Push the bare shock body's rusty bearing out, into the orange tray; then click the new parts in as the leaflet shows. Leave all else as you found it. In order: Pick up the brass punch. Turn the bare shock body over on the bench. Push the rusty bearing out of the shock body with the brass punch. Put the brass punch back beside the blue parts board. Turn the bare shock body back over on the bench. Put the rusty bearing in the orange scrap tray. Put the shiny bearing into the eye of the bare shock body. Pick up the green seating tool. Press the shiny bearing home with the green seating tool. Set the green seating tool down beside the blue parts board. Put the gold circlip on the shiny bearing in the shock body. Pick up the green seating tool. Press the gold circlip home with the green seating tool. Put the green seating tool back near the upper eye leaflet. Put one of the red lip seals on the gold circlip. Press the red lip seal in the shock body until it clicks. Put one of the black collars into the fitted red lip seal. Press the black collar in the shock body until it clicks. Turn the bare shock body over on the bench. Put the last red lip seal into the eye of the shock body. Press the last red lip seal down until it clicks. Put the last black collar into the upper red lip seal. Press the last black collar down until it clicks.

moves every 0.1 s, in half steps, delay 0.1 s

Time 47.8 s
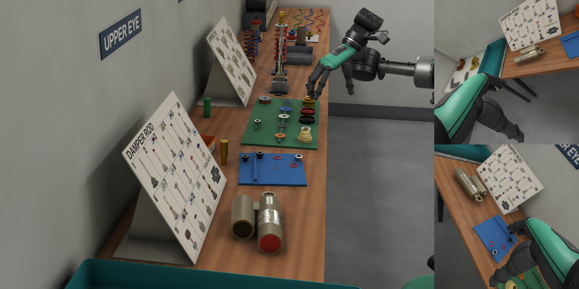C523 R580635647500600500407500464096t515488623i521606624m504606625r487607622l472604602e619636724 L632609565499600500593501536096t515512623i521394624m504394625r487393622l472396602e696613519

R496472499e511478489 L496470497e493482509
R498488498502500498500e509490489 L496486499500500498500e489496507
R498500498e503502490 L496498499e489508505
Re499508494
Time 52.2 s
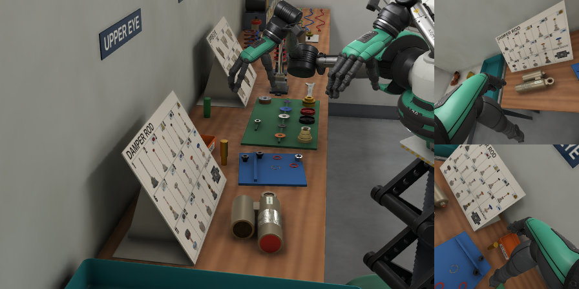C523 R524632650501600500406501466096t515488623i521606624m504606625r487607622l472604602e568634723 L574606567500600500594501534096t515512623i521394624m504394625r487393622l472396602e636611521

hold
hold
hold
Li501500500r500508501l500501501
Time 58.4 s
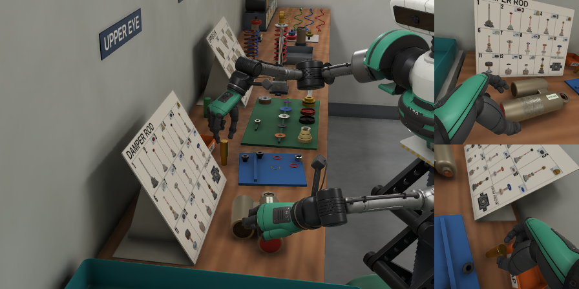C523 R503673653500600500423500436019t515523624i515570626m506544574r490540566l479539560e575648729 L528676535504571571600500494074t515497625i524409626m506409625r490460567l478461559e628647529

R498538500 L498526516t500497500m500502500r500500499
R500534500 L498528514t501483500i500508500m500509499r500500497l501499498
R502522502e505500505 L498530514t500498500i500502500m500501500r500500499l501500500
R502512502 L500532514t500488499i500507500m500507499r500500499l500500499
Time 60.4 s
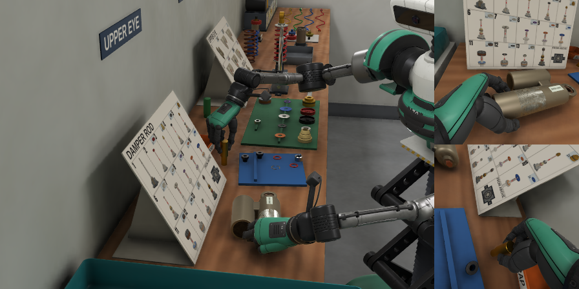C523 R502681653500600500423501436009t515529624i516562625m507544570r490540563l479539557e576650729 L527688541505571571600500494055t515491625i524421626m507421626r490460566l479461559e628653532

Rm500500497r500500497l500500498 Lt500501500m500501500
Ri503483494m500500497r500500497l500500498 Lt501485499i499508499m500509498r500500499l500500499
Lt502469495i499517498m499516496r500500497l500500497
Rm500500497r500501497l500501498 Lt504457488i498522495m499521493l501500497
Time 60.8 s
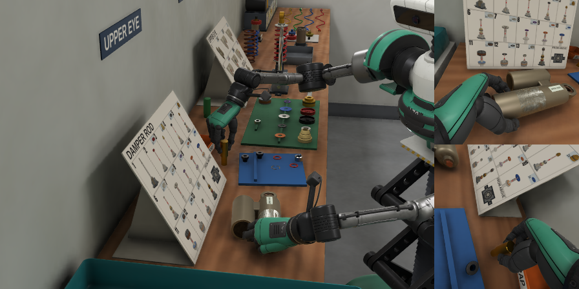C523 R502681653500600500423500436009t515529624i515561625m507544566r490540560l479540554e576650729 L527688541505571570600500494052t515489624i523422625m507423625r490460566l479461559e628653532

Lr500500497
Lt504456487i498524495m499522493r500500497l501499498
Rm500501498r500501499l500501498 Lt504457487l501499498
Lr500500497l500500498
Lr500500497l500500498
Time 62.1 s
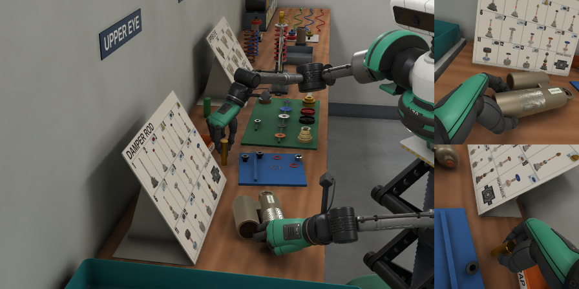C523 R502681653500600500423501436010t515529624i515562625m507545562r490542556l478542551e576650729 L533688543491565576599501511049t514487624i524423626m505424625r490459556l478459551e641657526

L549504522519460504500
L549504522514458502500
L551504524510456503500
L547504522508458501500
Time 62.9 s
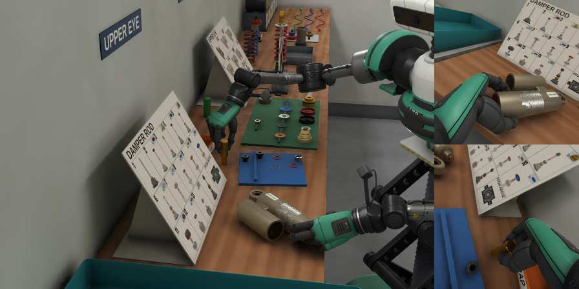C523 R502681653500600500423500436009t515529624i516562625m507545562r490542556l478542551e576650729 L549688551449553568580500560049t514487624i524423626m506424625r490457556l478458551e676653518

L537502518512466513500e566586558
L534502512517468520500
L532502510521470526500
L531504508524472529500
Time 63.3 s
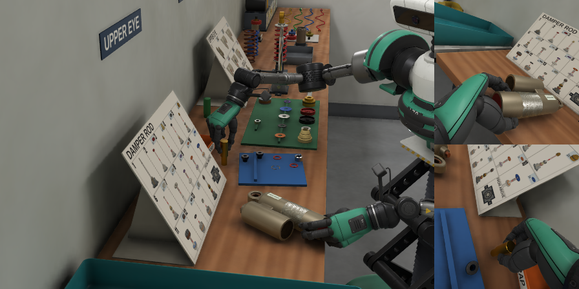C523 R502681653500600500423500436009t515529624i516562625m507545562r490542556l478542551e576650729 L555689554433543561567501574049t514488624i524423626m505424625r490457556l478458551e686665527

L532504510524472529500
L534502512522472531500
L536502516520476532500
L538502515518480530500t507457487m501520494
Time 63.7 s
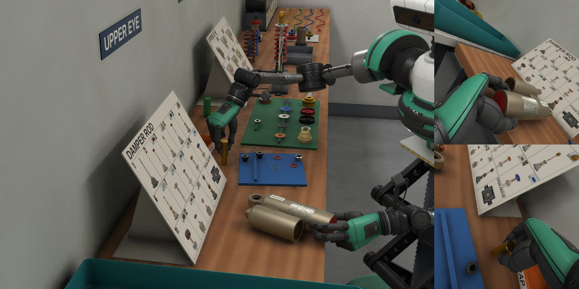C523 R502681653501600500424501436009t515529624i516562625m507545562r490542556l478542551e576650729 L561689556417520551553500585049t513488624i524424626m505425625r490457556l478458551e697683552

L534500514515488526500
L526500511511494521500
L517498508508498515500
L509496505
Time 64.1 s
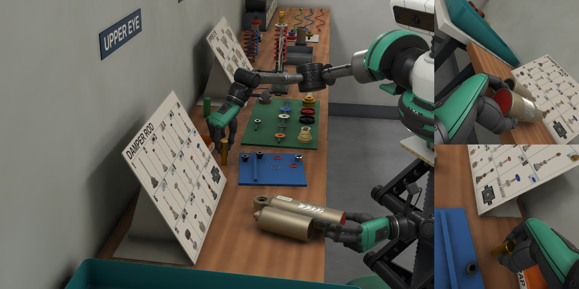C523 R502681653501600500424501436010t515529624i516562625m507545562r490542556l478542551e576650729 L567690558411503546546500589049t514488624i524424626m506425624r490457556l478458551e703688573

hold
hold
hold
L500492502495502505500
L498490502489502505500
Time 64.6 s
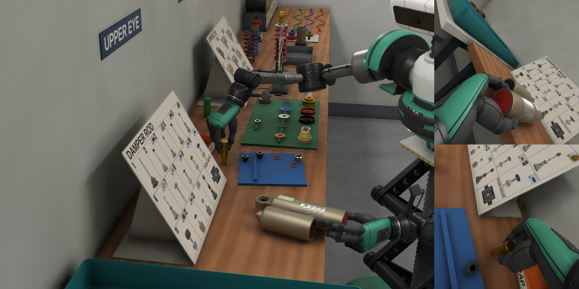C523 R502681653500600500424501436010t515529624i516562625m507545562r490542556l478542551e576650729 L567690558411501546546499589049t513488624i524424626m506425624r490457556l478458551e703688574

L498486502477502509500
L500482500465502512500i497524494m500518496
L500478500450502516500
L500476502440504520500
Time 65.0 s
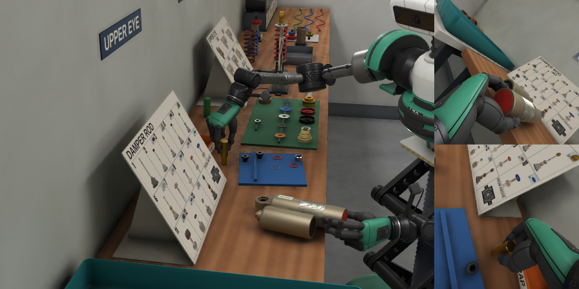C523 R502681653500600500424501436009t515529624i516562625m507545562r490542556l478542551e576650729 L567688559411505546546514587049t518489625i524424626m505427624r490457556l478458551e703688573

L500474502435506524500
L500474502431508527500t498455487i498523493m501515496
L500478502429508531500e476508487
L500484502430508535500
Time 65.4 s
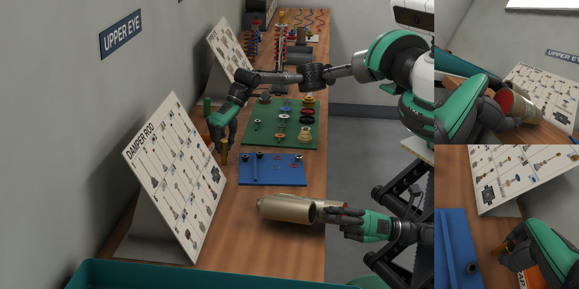C523 R502681653500600500423501436009t515529624i516562625m507545562r490542556l478542551e576650729 L567685559412514546545555570048t520489625i523424626m505428624r490457556l478458551e701688569

L500490502434510539500t497455487
L500492500434510539500
L502494500435510541500
L502494502435510541500
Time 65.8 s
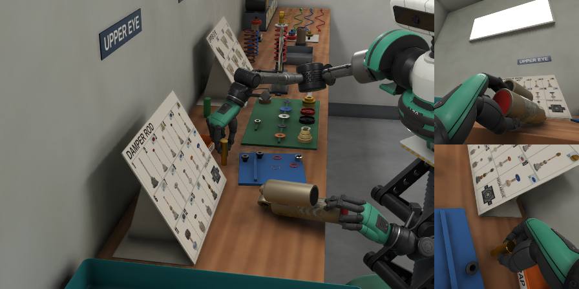C523 R502681653500600500424501436009t515529624i516562625m507545562r490542556l478542551e576650729 L567683559412517545533589532049t516490625i523425626m505427625r490457556l478458551e695690565

R502496502 L502494502436512538500
R502488500 L502496502436512536500
R503474492 L502498502434512537500
R503460477 L502500502434510537500
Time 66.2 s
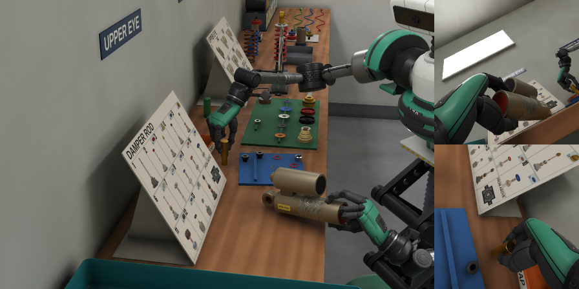C523 R503681653501600501423501436010t515529624i516562625m507545562r490542556l478542551e576650729 L567682559412514545506598481049t513490624i524426625m506427625r490457556l478458551e685690557

R506456455 L502502502434510535500
R510456432 L502504500434510533500
R515458409500498500500 L500508498434508533500
R517462397 L499512496434506535500
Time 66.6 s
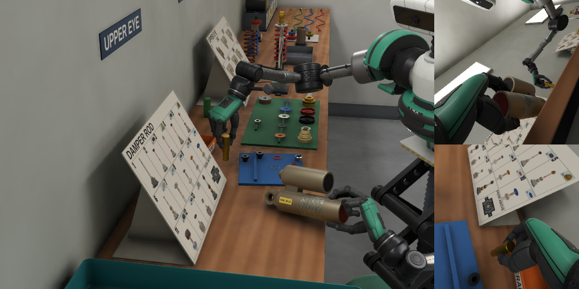C523 R504673645501600500424501436010t515529624i516562625m507545562r490542556l478542551e572649723 L568682560412511547481582446049t516490625i524425625m506427624r490457556l478458551e680688552

R520466389500498500500 L500512498436504536500
R522470388500496500500 L504514501439506540500e486492484
R522476388 L504518499445504541500t512455487i496521494m500518496e489496491
R522484386 L502520500451504541500
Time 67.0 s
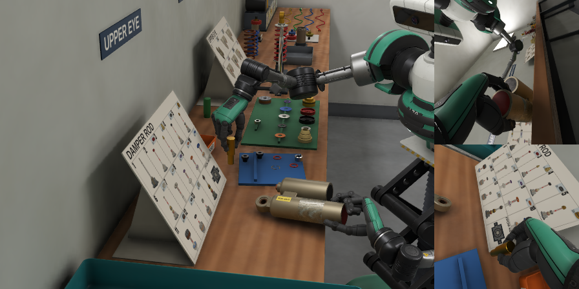C523 R507667623501600501425501434010t515529624i516562625m507545562r490542556l478542551e565648707 L567684560412507546461542418048t507489624i525426625m507425625r490457556l478458551e676686546

R522490386498498502500e485486413 L500518500458504536500t515455487
R520496389e491484414 L500514498467506528500
R519504399500498502500e496486420 L500508500478510519500
R517508411500498500500 L500504500487512512500
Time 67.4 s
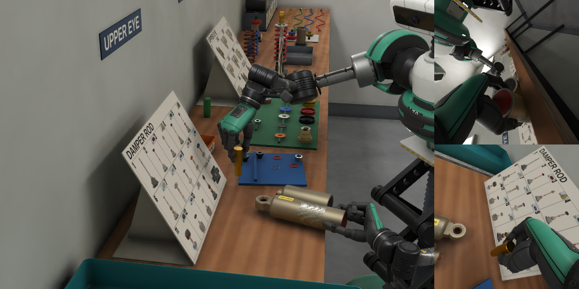C523 R511665601500600501426501433010t515529624i516562625m507545562r490542556l478542551e562646689 L568688560412499548452504412049t513489624i525425625m507426625r490457556l478458551e674685545

R512510436 L500504500494512503500
R507506459 L500504500498510498500
R504502481 L502504502
L504504501498504498500
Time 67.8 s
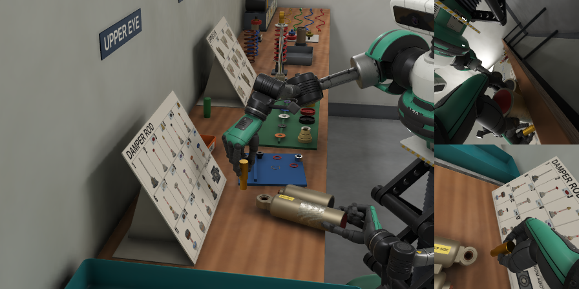C523 R514667587501600501426501432010t515529624i516562625m507545562r490542556l478542551e563644677 L567688559416496554446496416049t516489624i524424625m506426625r490457556l478458551e670684543

Lt504455487i497523493m500516495
hold
hold
R510498499
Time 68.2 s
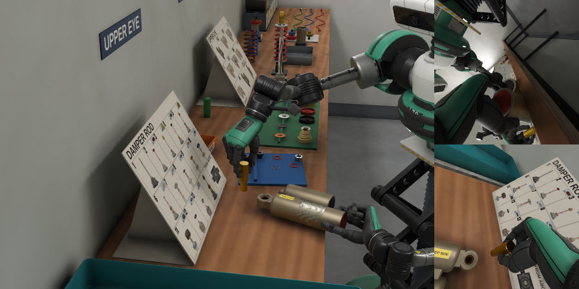C523 R514668586501600501426501432010t515529624i516562625m507545562r490542556l478542551e563644677 L567688560416496555445496416049t516489624i523424625m506426625r490457556l478458551e670684543

R518500498
R534504496
R544504494 L502504502
R549506492 Lt503455486
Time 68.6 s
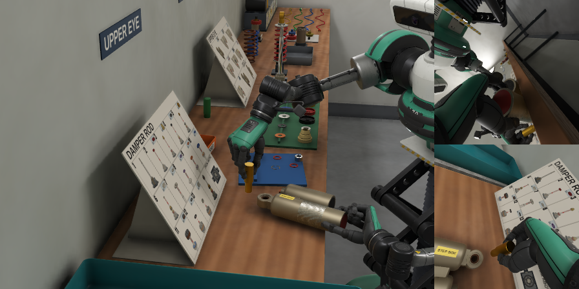C523 R519669585500600500426501433010t515529624i516562625m507545562r490542556l478542551e563646678 L567688560416496555445496416049t516489624i523424625m506426625r490457556l478458551e670684543

R547506490
R535510493
R524510495
R510510499 Lt502456487
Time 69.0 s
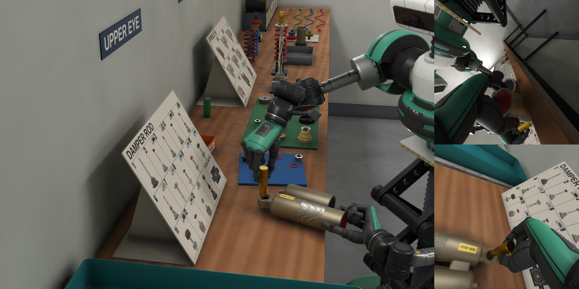C523 R527671584500600501426501433010t515529624i516562625m507545562r490542556l478542551e564649679 L567688560417496555445496417049t516489624i523424625m506426625r490457556l478458551e670684543

R504508499
R502506500
hold
hold
R500502500
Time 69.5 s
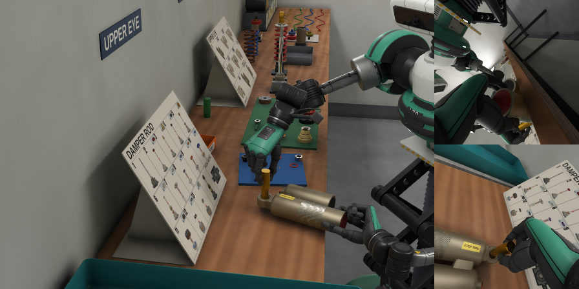C523 R528672584500600500426501432010t515529624i516562625m507545562r490542556l478542551e564650679 L568688560417496555445496417049t516489624i523424625m506426625r490457556l478458551e670684543

hold
Lt501455487
hold
R500500500
R500496500
R502494502
R504494503
R505498505
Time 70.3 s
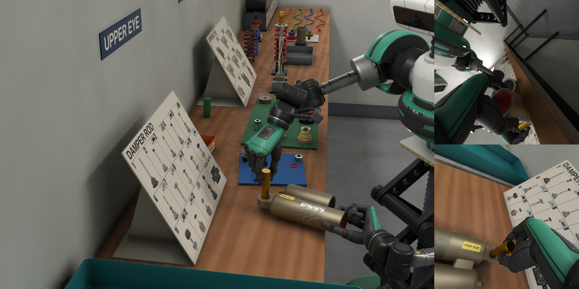C523 R528672584501600501426501432010t515529624i516562625m507545562r490542556l478542551e564650679 L567688560417496555445496416049t515489624i523424625m506426625r490457556l478458551e670684543

R502502504
R500504502t503518495r500501500 Lt500456487
hold
hold
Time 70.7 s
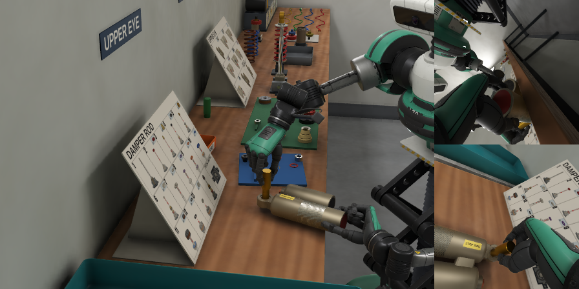C523 R528672584500600501426501432010t515529624i516562625m507545562r490543556l478542551e564650679 L567688560417496555445496416049t515489624i523424625m506426625r490457556l478458551e670684543

R500496500t504528490i505473489m500500501l500500501
R500494500t506540481i508463479
R500498500i508462478
R500506500t505541480i508461478l501500500
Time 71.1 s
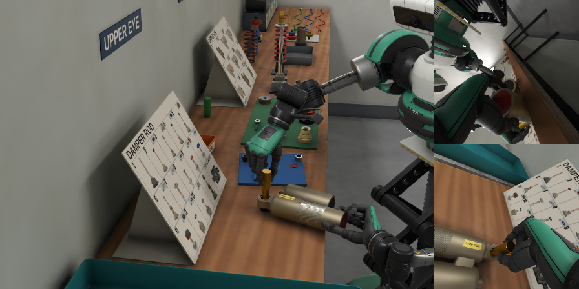C523 R528672584500600501426501432008t516530624i515561625m507545563r490543556l478542551e564650679 L567688560416497555445496416049t515489624i522424625m506426625r490457556l478458551e670684543

R500512500
R500512500t505539481i508462479
R500512502t505537482i508463480m500500499
R500512502t504536484i507465482
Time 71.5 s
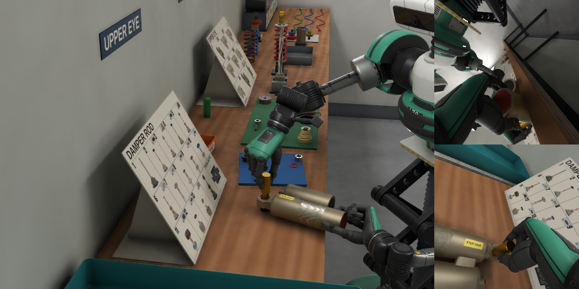C523 R528675584501600501426501432008t516530624i516561625m507545563r490543556l478542551e565651679 L567688559416496555445497416049t515489624i522424625m506426625r490457556l478458551e670684543

R500512500t504534485i507466483
R500510500t504533486i507467484
R502506500t504532487i507468485
Rt503531487i506469485
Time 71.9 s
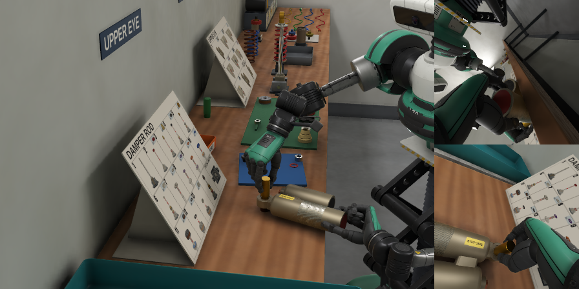C523 R528677584500600500426501432008t516530624i515562625m507545562r490543556l478542551e565653680 L567688560416497555445496416049t515489624i522424625m506426625r490457556l478458551e670684543

Rt503530488i506470486 Lt499456487
Rt503529488
hold
R500498502t503526490i505473488
R500490502t502523492i504476490
R500476502t502521493i504478491
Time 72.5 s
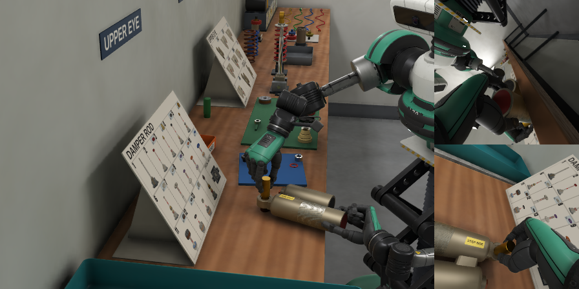C523 R528677584501600501426501432009t516530624i515562625m507545562r490543556l478542551e565652680 L567688560416497555445497416049t514489624i522424625m505426625r490457556l478458551e670684543

R500458502t502520494i504479492e492478499
R500458502t502519494i504480493e492478499
R500474502t502519494i503481493e494486501 L504502503498502498500
Rt502518494
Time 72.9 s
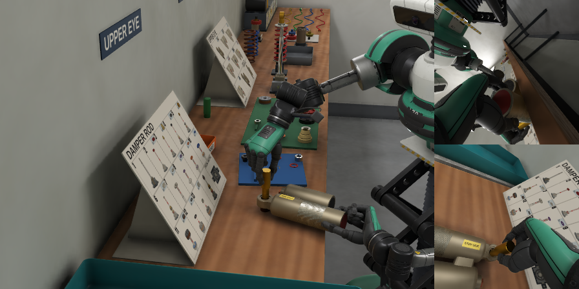C523 R528671584500600501426501432009t515529624i517562626m507545562r490543556l478542551e564649680 L567688560416497555445497416049t514489624i522424625m505426625r490457556l478458551e670684543

Rt502518495i501482494 L502502502
Rt502517495
R501496504
R495486521
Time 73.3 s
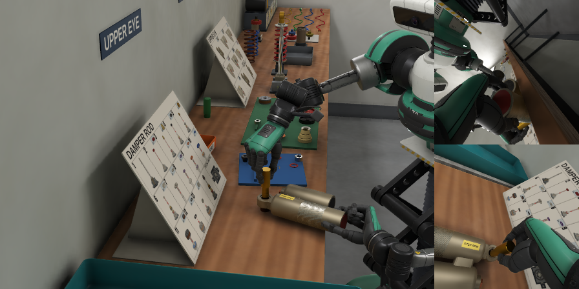C523 R528671584500600501426501432009t515529624i516562626m507545562r490543556l478542551e564649680 L567688560417497555445497416049t514489624i522424625m505426625r490457556l478458551e670684543

R485476542
R473482572 L502502500
R466496595500502500500 L501502494
R460506610 L500502486498498498500t498456487
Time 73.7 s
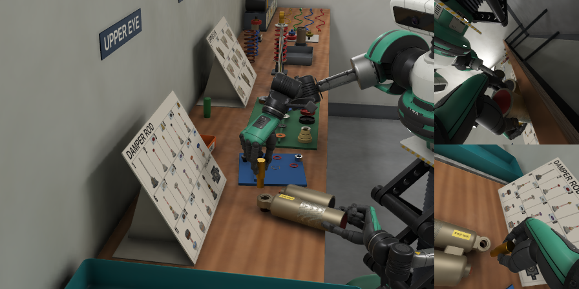C523 R523669597500600500426501433009t515529624i516562626m507545562r490543556l478542551e563650690 L567688559417497555445497417049t514489624i522424625m505426625r490457556l478458551e669684543

R460508614500502500500t503517495i502483494 L497500476
R458510614500502500500e518502594 L496498468503496494500
R458512614e522496592 L494494467509496489500
R458512614500502500500e525494586 L494488472518494480500
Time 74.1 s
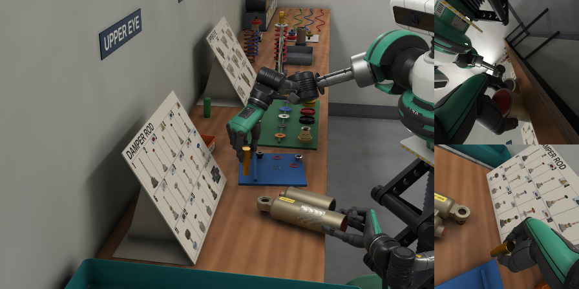C523 R514671620500600500425500434009t516529624i515562626m507545562r490543556l478542551e566651709 L567688554416499554446502416049t512488624i523424625m506425625r490457556l478458551e668683541

R458512614500502500500e528494579 L495482476526494470500
R460510614500502500500 L495474478535494461500t503457488
R462512610500504500500 L495474476543494456500t508457488m500519496
R468516595 L493476477550492451500t514457489i497522494
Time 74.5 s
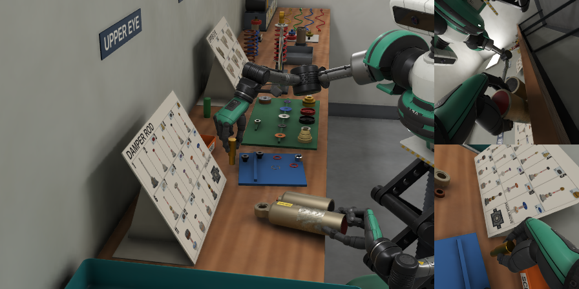C523 R507673640500600500424500435009t516529624i515562626m507545562r490543556l478542551e571650720 L565686550415506552452529417047t502487623i524426625m507424625r490457556l478458551e667682540

R475518574 L493480479556490451500t516457488m499519495
R485516544 L496484482558488452500
R495512521 L498490486561488456500t517456488
R499506506 L499494492561488458500t518456487
